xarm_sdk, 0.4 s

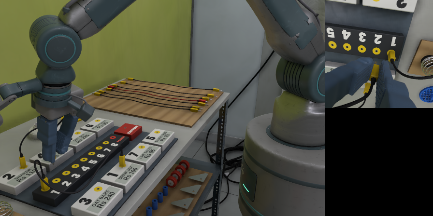R 643 201 964, 21 -12 -97, 52 85 0, 11. Base. Camera 395 750 1283, 2 -93 -36, -100 -2 0
arm.set_servo_cartesian([642.6, 200.7, 963.6, 179.9, 14.0, 148.4])
arm.set_gripper_position(99)
base.move(0.0, 0.0, 0.0)

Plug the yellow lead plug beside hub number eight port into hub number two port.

arm.set_servo_cartesian([642.2, 198.5, 937.5, 179.4, 14.8, 147.8])
arm.set_gripper_position(0)
base.move(0.1, 0.1, 0.0)
